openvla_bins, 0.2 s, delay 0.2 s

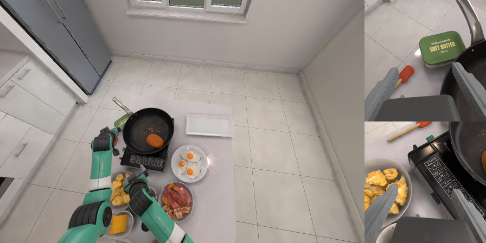R -234 252 653, -43 -3 90, 74 -59 33, 80. L -386 48 740, -34 -17 93, 84 -50 22, 80. Base. Camera 901, 0 -48 -88

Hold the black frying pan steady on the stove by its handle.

128 128 128 128 128 128 255 128 128 128 128 128 128 255 163 112 136
